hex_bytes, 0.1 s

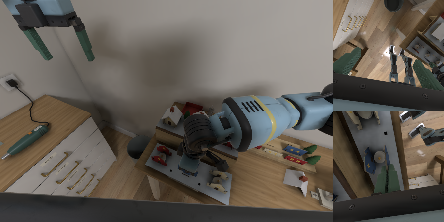R 81 482 187, 0 100 0, -42 0 -91, 2. L -266 155 355, 0 100 0, 100 0 -5, 110. Base. Camera 1415, 0 72 69, 100 0 0

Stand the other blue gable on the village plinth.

7F5805847800800800FF6800800800800800800000800800800
